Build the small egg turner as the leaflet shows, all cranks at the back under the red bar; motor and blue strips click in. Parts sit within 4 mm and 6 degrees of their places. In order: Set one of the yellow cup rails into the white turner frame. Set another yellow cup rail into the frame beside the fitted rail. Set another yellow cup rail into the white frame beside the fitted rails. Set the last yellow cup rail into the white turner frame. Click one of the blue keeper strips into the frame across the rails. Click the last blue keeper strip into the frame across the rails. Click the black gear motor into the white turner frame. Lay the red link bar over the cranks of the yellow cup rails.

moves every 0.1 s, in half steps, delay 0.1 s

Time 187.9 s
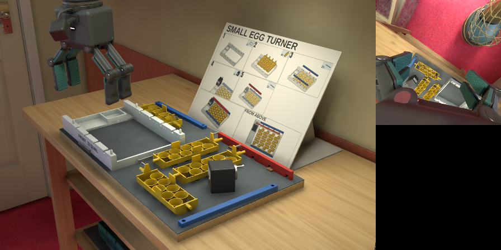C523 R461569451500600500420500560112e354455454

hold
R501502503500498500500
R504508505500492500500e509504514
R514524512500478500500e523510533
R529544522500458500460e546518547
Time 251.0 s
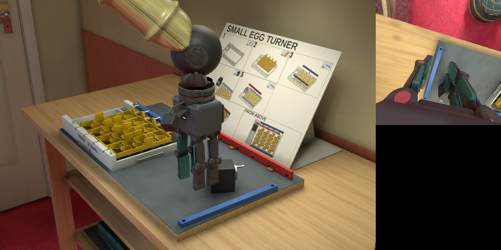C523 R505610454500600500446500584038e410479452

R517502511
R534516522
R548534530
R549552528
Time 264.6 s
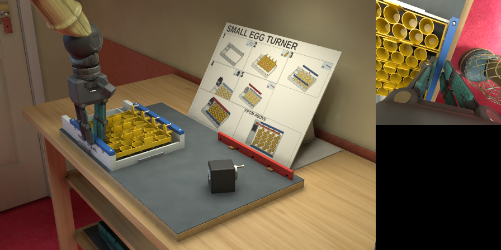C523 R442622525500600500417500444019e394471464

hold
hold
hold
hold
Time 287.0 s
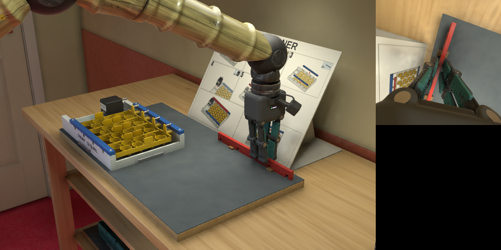C523 R543628509500600500417500444014e445522457

hold
hold
hold
hold
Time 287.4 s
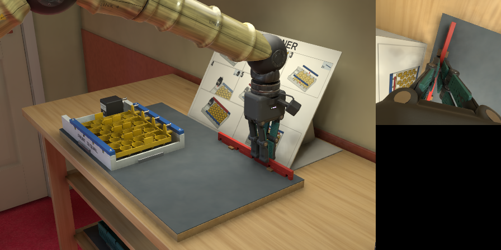C523 R543628509500600500417500444007e445522457

R499490502
R495480504
R480460512
R459440526
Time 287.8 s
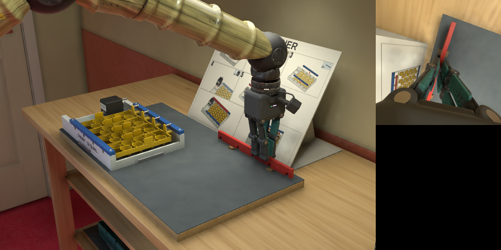C523 R543626509500600500417500444007e445521456

R432430543
R410436559
R396456569
R392478572
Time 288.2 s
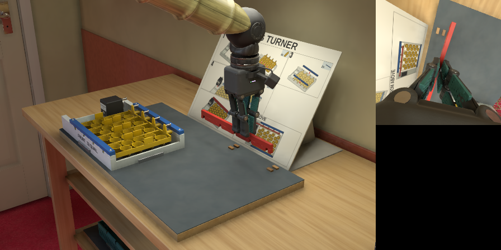C523 R530613518501600500417501444007e436507458

R392494572
R392498572
R389498573
R392496572e447464545
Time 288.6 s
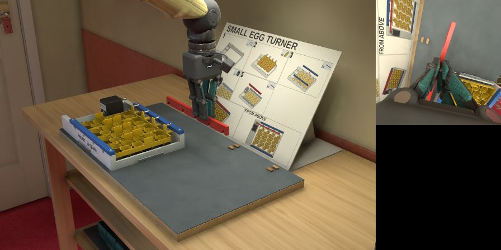C523 R506611534501600500417500444007e425496465

R395498571
R402500566
R420500553502500501500
R444500538
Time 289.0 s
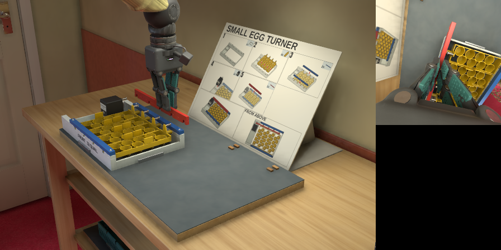C523 R484611549501600499417500444007e413488475

R469502520
R489506508
hold
R500502500
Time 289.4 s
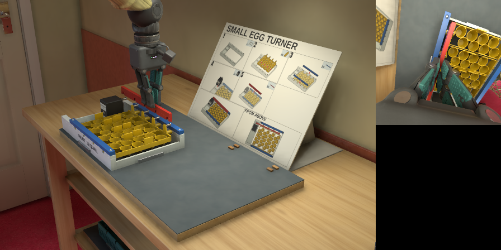C523 R476611554500600500417500444007e410487478

hold
hold
hold
hold
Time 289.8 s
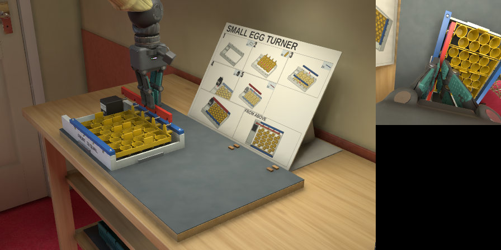C523 R476612554500600500417500444007e410487478

hold
hold
hold
hold
